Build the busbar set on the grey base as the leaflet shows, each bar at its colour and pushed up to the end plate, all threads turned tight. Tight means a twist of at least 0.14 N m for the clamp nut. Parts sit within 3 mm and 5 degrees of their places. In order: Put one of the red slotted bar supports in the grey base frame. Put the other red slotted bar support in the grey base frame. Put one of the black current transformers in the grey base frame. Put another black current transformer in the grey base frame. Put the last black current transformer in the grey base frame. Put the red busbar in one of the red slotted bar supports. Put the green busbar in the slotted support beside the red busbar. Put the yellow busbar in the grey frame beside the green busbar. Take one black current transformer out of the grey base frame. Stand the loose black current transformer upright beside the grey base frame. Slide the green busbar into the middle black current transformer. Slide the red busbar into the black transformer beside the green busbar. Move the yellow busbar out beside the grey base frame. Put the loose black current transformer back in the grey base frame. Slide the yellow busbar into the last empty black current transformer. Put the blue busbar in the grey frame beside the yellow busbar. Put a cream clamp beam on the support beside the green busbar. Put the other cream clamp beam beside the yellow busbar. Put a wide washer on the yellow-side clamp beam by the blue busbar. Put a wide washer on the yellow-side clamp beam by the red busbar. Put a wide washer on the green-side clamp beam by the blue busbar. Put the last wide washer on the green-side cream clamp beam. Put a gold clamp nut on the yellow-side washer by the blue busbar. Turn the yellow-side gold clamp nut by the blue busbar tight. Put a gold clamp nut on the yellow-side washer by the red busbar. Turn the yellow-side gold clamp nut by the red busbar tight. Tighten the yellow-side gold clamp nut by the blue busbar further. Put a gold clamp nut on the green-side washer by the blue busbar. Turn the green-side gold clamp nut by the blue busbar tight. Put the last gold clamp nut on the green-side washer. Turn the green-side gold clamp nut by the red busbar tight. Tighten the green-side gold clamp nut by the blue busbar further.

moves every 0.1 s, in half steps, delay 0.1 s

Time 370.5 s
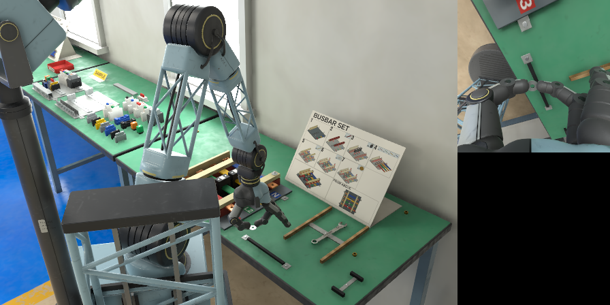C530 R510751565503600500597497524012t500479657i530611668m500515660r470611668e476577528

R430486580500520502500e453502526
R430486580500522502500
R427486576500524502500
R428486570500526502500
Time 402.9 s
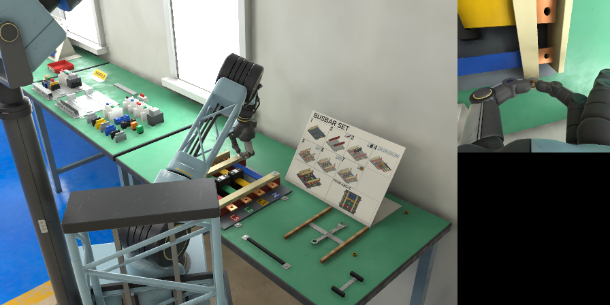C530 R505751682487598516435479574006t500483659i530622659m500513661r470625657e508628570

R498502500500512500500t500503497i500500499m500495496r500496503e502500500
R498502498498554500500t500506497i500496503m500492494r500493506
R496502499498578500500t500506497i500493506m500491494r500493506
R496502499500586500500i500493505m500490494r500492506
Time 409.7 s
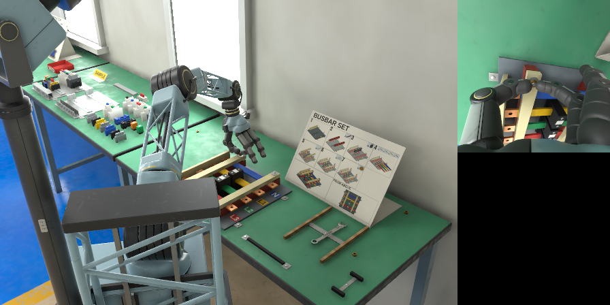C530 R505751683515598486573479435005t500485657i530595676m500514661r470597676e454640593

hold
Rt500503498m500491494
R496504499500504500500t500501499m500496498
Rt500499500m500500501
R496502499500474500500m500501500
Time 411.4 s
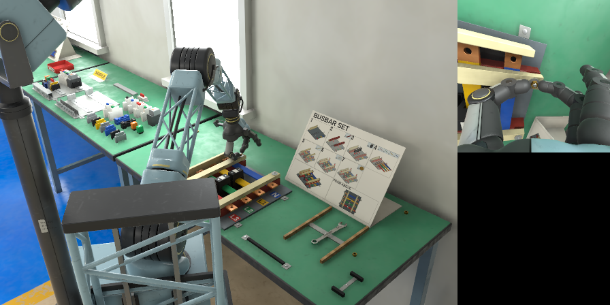C530 R504752682511598518547479585013t500481657i530598674m500518661r470600674e478618577

R504500499500418502500
R504500499500418502500i500507496r500506496
R504498499500416502500r500505497
R504500501500416502500t500502500i500520485m500497499r500519486
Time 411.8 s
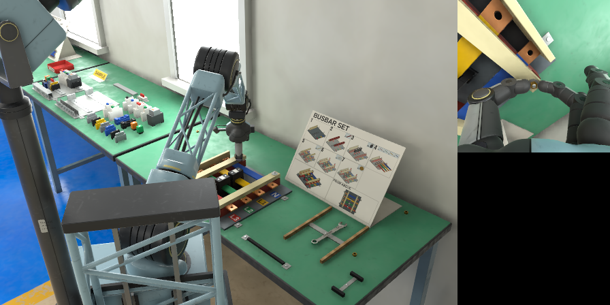C530 R504752682500598521496479598013t500481658i530604671m500518661r470606671e491619573

R504500501500418502500t500505500m500494499e581542487
R504500499500420502500t500501500i500513490m500495500
R504500501500438502500t500499500m500495500
R500502502500466502500t500500499m500499500
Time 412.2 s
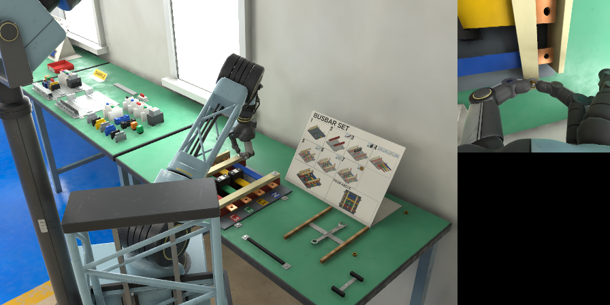C530 R505751682487598516435479573007t500483658i530624657m500513660r470624658e509628570

R498502500498512500500t500503499i500498502m500496498r500499501
R498500498498556500500t500504498i500495504m500496497r500496503
R496500499500578500500i500494505r500494505
R498502498500584500500t500505498i500493506m500495497r500494505
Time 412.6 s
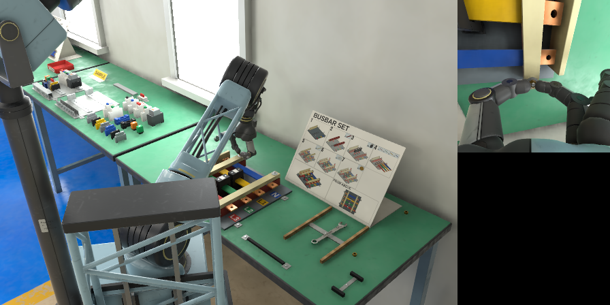C530 R505752682488598517443479580006t500483658i530623658m500512660r470623659e506627571

R498502498500586498500i500493505m500494497r500492506
R498502498500586498500i500492506m500493497r500492506
R498502498500586498500t500505498i500492505m500492496r500492506
R498502498500584500500i500492505m500491495r500492505
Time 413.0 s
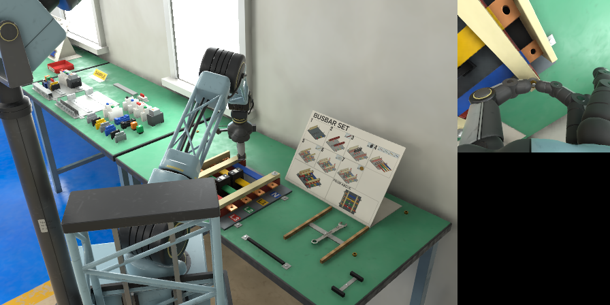C530 R505752682502598521509479597006t500484658i530613666m500513660r470613666e486618574

R498502498498584500500t500505497i500492505m500490495r500493505
R498502498498586498500i500492505r500494504e421508526
R498502498498586498500i500492504r500495503
R498502498500586498500i500492504r500498501
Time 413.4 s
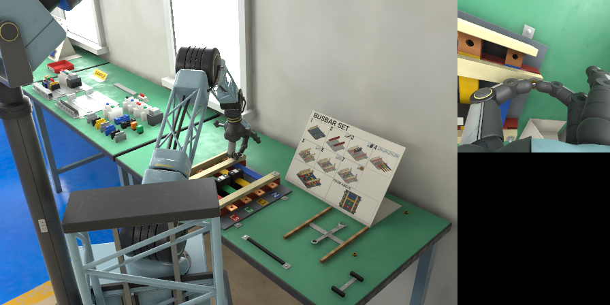C530 R505751683514598515564479574006t500485657i530603672m500514660r470605672e470619580

R498504500500588498500i500493503r500499500
R498504498500592498500r500498501
R498504498498592498500r500497501
R498504498498594498500t500504498i500499501r500496502
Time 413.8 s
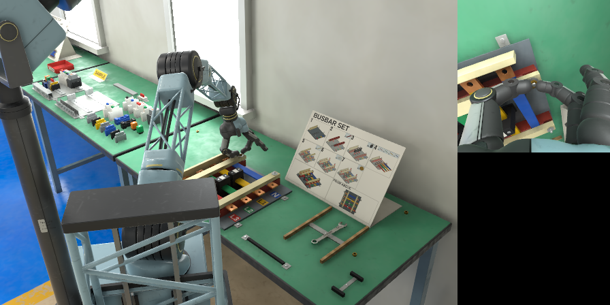C530 R505751683520598504596479518006t500485657i530595675m500514661r470602673e457627586

R498504500500596498500m500489494
R500504500500596500500r500496502
R500504500500596500500
R498504500498572498500
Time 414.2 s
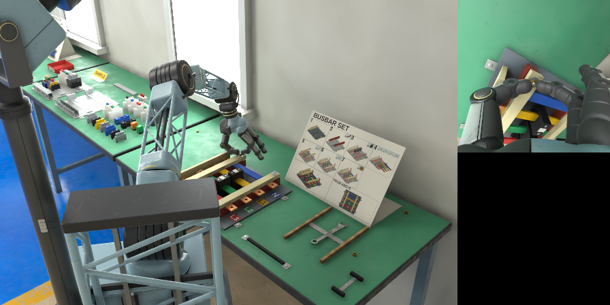C530 R505751683517598490585480452005t500485657i530595676m500514661r470598675e453638592

R498504498498532498500
R498504498500508500500
hold
Rr500499500
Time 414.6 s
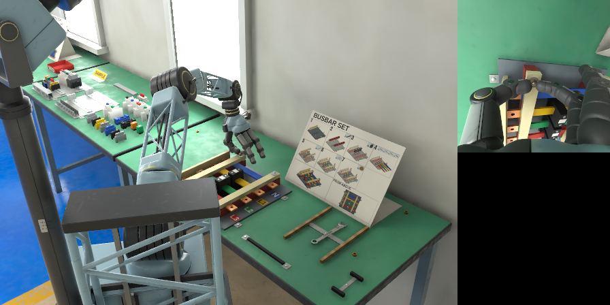C530 R505751683515598486571479433006t500485657i530595676m500514661r470596676e454641593

R496504499500502500500t500502499m500495497
R498504498500506500500t500499500m500499500r500501500
Rm500501500r500501500
hold
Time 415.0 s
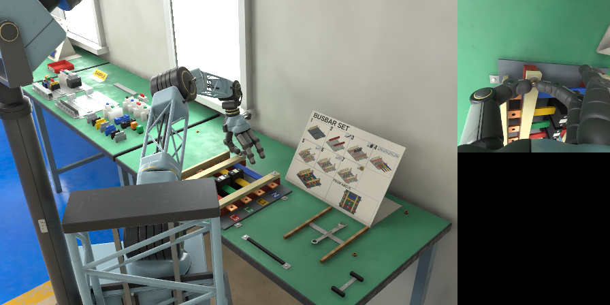C530 R505751683515598486570479432006t500485657i530595676m500514660r470596676e454641593

Rt500498500m500502500
Rt500498500m500502500
Rt500499500m500501501
R503490494t500498500m500503501
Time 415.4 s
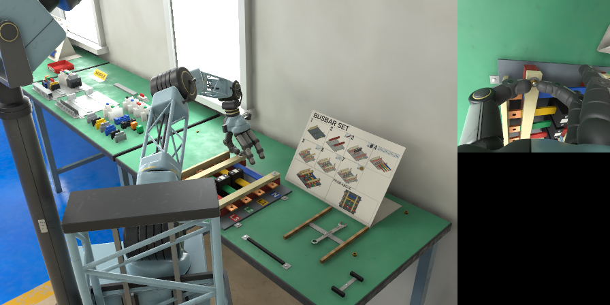C530 R505752682515598485570479431009t500483657i530595676m500516660r470597676e453641593

R508476487500498500500t500497500
R524472465500492500500i500509496m500502500r500508496
R543484440500484500500t500499500i500514493r500513493
R556492422500480500500i500517490m500500499r500518488
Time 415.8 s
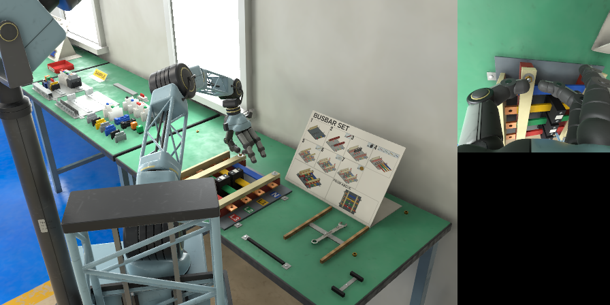C530 R508748677515598486572479434014t500480657i530600674m500518661r470601674e454632589

R559496414500480500500i500515490r500517488e523432461
R561496411500480500500i500514490r500513490e527436458
R563498409498480500500i500511491r500509493e527442460
R561500411498480498500i500507494r500506495e529448462
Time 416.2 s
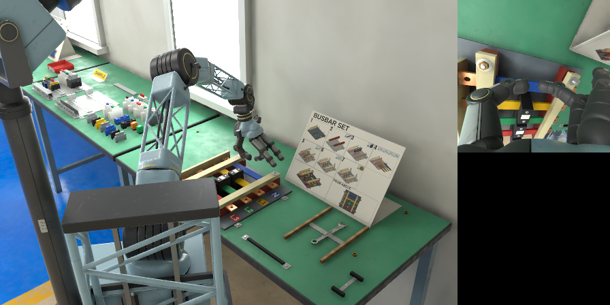C530 R521747659517598489582480446015t500480657i530619662m500518660r470620661e459618580

R559500412500480498500i500504496e531450460
R561500409500480500500e531454460
R561500409498482500500e535460461
R561502409498482500500
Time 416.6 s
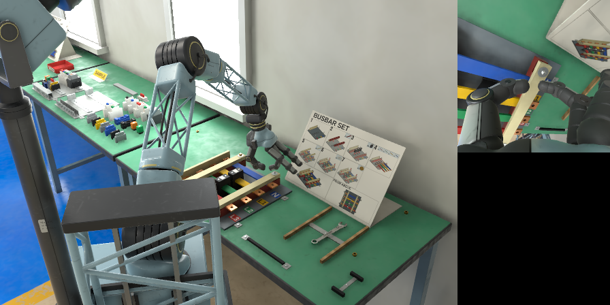C530 R534748639519598492589479459015t500480657i530624657m500518660r470624657e467608572

R559504412500482500500
R559504410500484500500
R559504410500484500500
R559506410500484500500
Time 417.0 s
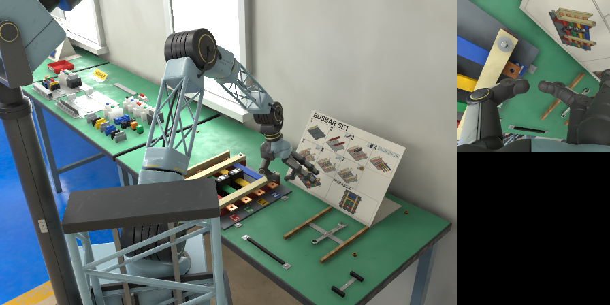C530 R545748622520598494593479470015t500480657i530624657m500518660r470624657e473602565

R559508410500484500500
R557508410500484500500
R559508410498484500500
R559508410500482500500
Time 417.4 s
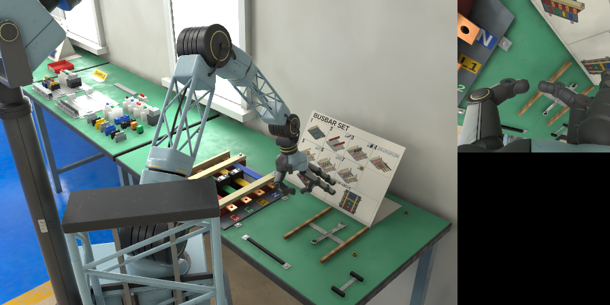C530 R558750603520598496596479482015t500480657i530624657m500518660r470624657e483597556

R557512410500482500500
R556512406500482500500
R555512408500480500500
R555510408500478500500
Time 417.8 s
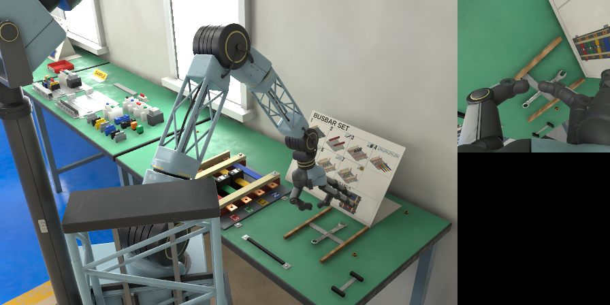C530 R570753583521598499598479495015t500480657i530624657m500518660r470624657e495594545

R555512408500476500500e552494447
R552512406500472500500e548498451
R552512406500470500500e550500447
R551512409500470500500e551500441
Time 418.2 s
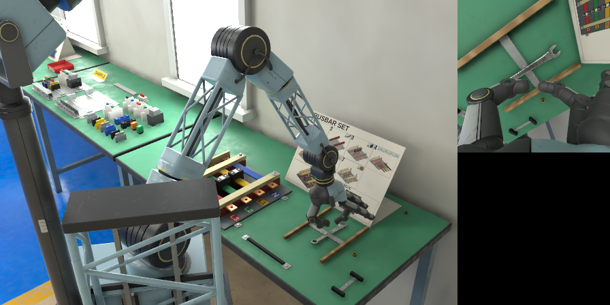C530 R582755563521598503597479514015t500480657i530624657m500518660r470624657e507593533

R545512413500468500500e551502439
R536514433502474500500e544504448
R525520456502482500500e538510463
R511518478500490500500e526510481
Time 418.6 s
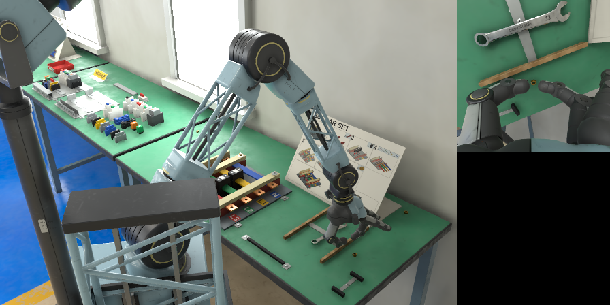C530 R592759544519598508591479536015t500480657i530624657m500518660r470624657e519594519

R503508494e511504493
Re502500500
R500500500
hold
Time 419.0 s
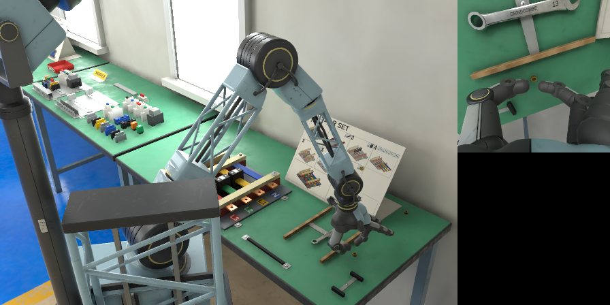C530 R593760542519598508590479539015t500480657i530624657m500518660r470624657e521595518

hold
hold
R506510499
R514524498
R512528498500502500500
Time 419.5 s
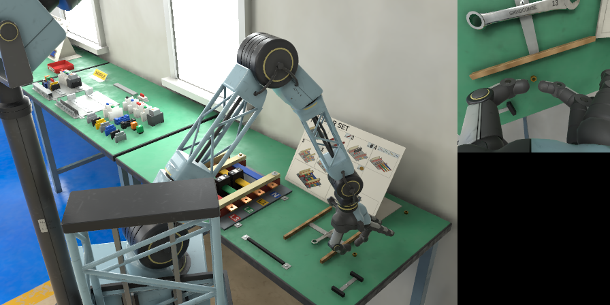C530 R593761542519598508590479539015t500480657i530624657m500518660r470624657e522595518

R504524498
R498518500
R500514500
R500508500
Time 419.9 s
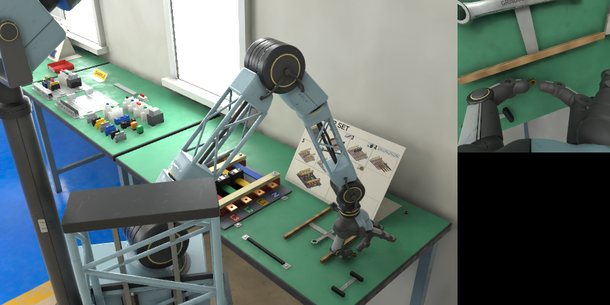C530 R595767542519598508590479538015t500480657i530624657m500518660r470624657e526599519

hold
Rt500500501
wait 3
R502500498t500501501m500498500
Rt500504501m500495500
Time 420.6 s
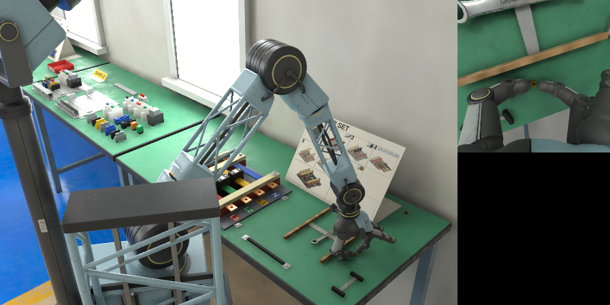C530 R595767542519598508590479538014t500480657i530624657m500518660r470624657e526599519

Rt500505500
Rm500495500
Rt500504500m500495500
Rt500499500m500499499
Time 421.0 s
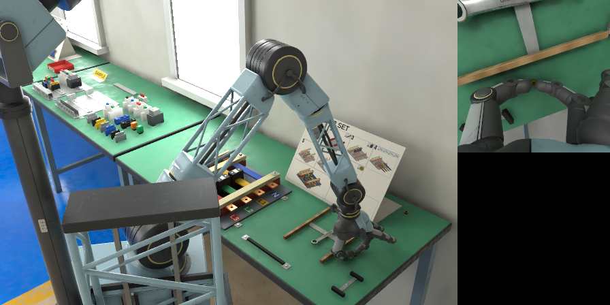C530 R595767541519598508590479538006t500484658i530624657m500514660r470624657e527599519

Rt500501499i500497503m500496497r500497502
Rt500501498i500494505m500495496r500493506
Rt500503498i500493506m500494497r500493506
Ri500492506r500492506
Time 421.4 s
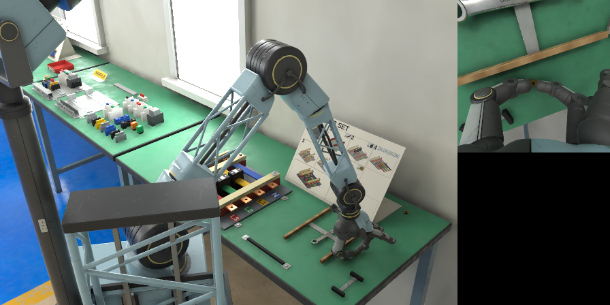C530 R595767541519598508590479538006t500484658i530620660m500513660r470620661e527599519

Ri500492506m500495498r500492506
Ri500492506r500492506
Ri500492505r500492505
Ri500492505r500494504
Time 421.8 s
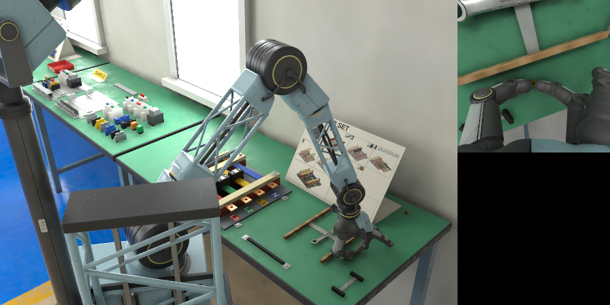C530 R595767541519598508590479538006t500484658i530612667m500513660r470612667e527599519

R500494500i500492505r500496502
R498486500i500493504r500496502
R494474503500496500500
R485464508500490500500r500496502
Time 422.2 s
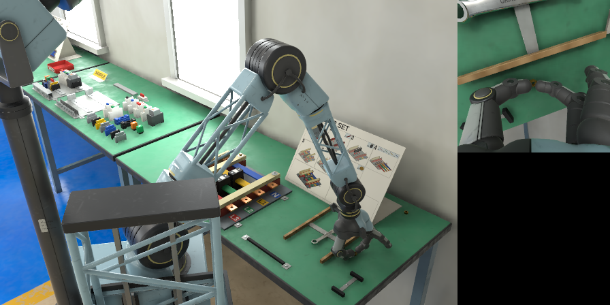C530 R595765541519598508590479538006t500484658i530602673m500513660r470604672e525598518

R464462519500474500500
R439466530500458500500
R423470540500444500500
R413470546500436500500
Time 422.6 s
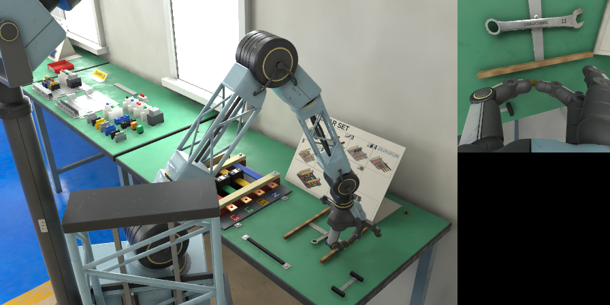C530 R585758547517598512579479558006t500484658i530601674m500513660r470601673e518590513

R409470548500434502500
R408472550500434502500
R408478552500432502500
R408480554500432502500
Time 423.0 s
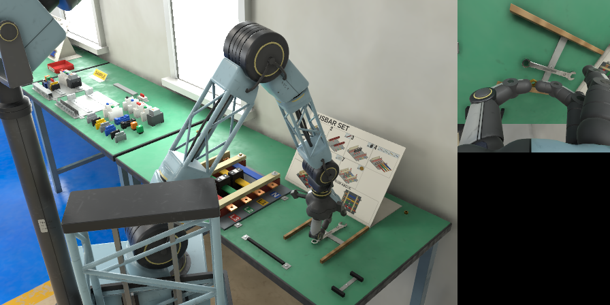C530 R568753556511598518547479586006t500484658i530601674m500513660r470601673e514586507

R408482554502434502500
R409484556502434502500
R409486556500434502500
R409488558500434502500
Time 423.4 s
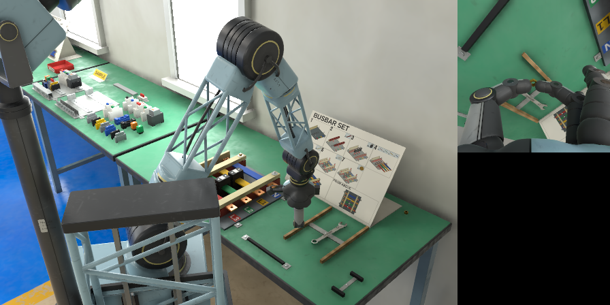C530 R546748569500598521494479598005t500484658i530601674m500513660r470601673e510583504

R409488558500434502500
R409488558500436502500
R409490560502440502500
R409490560502442502500
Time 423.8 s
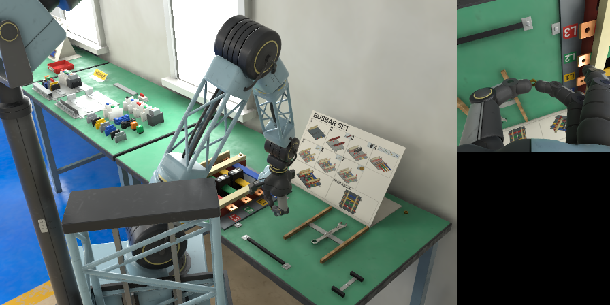C530 R529746580491598518454480587005t500484658i530601674m500513660r470601673e510583507

R409490558500444502500
R407490559500446502500
R409490558500450502500
R409490558500452502500
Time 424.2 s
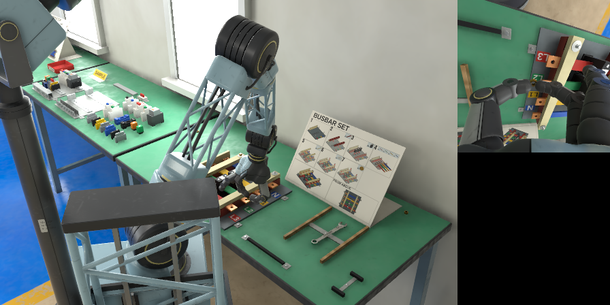C530 R509744593484598513423480560005t500484658i530601674m500513660r470601673e509585513

R409492560500454502500
R409492560500458502500
R409492558500462502500
R409494558502464500500
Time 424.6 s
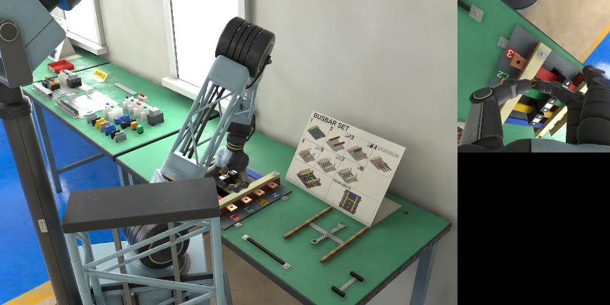C530 R487742607480598506406479527005t500484658i530601674m500513660r470601673e508590527

R409496560502466500500
R409498560500468502500
R409502560500468502500
R409504560502468500500e484538567
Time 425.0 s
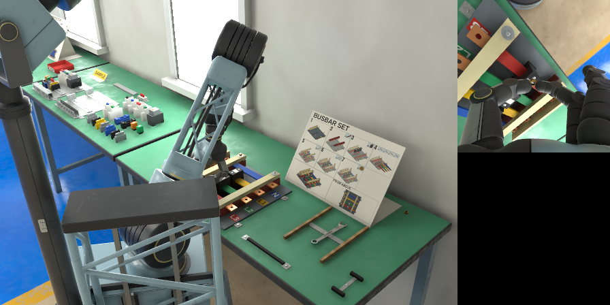C530 R469741619479598501402479505005t500484658i530601674m500513660r470601673e505594537

R415508557502470500500
R426512550500476500500
R452522534500484502500
R476528517502492502500
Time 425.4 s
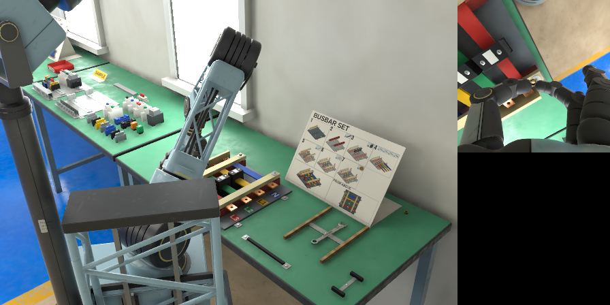C530 R451743631480598496404479484005t500484658i530601674m500513660r470601673e501602551

R494520503
hold
R500500500500500500500
hold
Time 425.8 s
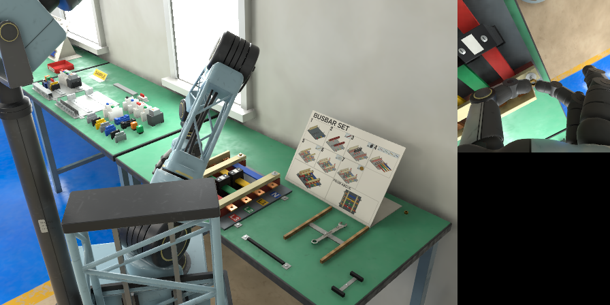C530 R448747633479598496404479480005t500484658i530601674m500513660r470601673e501605556

hold
hold
hold
R500504498
R500506498500500498500
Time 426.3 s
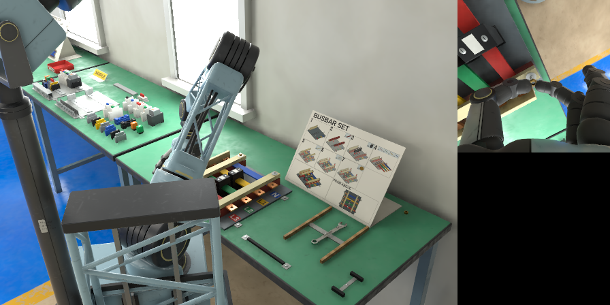C530 R448747633479598496404479480005t500484658i530601674m500513660r470601673e501606556

R500508500
R500506500498500498500
hold
R500502500
